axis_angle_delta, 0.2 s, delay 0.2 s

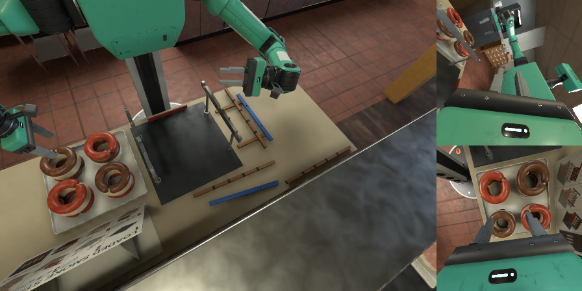R 390 -402 255, 0 26 -96, 100 2 1, 70. L 462 152 389, -38 -92 4, -39 20 90, 26. Base. Camera 885 -121 864, -39 27 -88, 45 89 7

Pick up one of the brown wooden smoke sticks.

right position: 0.1 -0.1 -0.1
left position: 6.3 -2.1 -2.5; rotation: 0.47 -0.70 -0.53 28.1
base: 0.0 0.0 0.0
